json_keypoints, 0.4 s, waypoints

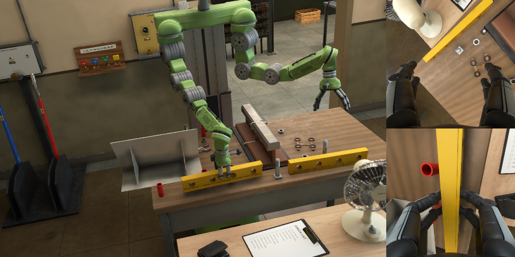R 575 -83 82, -25 0 -97, 97 3 -25, 20, tips 19 -17 146, 18 19 146, -18 19 146, -18 -17 146. L 484 499 269, 25 0 -97, -68 -71 -18, 126, tips 18 74 147, 18 -74 147, -18 -74 147, -18 74 147. Base. Camera 1934 -335 1099, -87 9 -48, 17 98 -12
{"right": {"points": [605.6, -82.4, 197.6, 556.0, -83.5, 86.6, 594.4, -82.2, 76.5], "thumb": [18.7, -16.7, 146.3], "index": [18.4, 19.0, 146.5], "middle": [-18.4, 18.6, 146.1], "ring": [-18.4, -17.2, 146.0]}, "left": {"points": [453.9, 499.0, 385.0, 434.2, 447.5, 255.8, 533.9, 551.1, 281.9], "thumb": [18.4, 74.0, 146.6], "index": [18.4, -74.1, 146.5], "middle": [-18.4, -74.1, 146.5], "ring": [-18.4, 74.1, 146.5]}, "base": [0.0, 0.0, 0.000]}

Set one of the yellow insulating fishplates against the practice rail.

{"right": {"points": [566.8, -65.0, 249.8, 549.4, -64.8, 130.4, 573.5, -59.2, 129.5], "thumb": [18.8, 14.0, 129.2], "index": [18.4, -23.3, 120.0], "middle": [-18.4, -22.9, 120.6], "ring": [-18.4, 22.9, 121.5]}, "left": {"points": [450.4, 499.5, 386.0, 431.2, 447.9, 256.8, 530.7, 551.5, 283.1]}, "base": [0.1, -0.1, 0.000]}
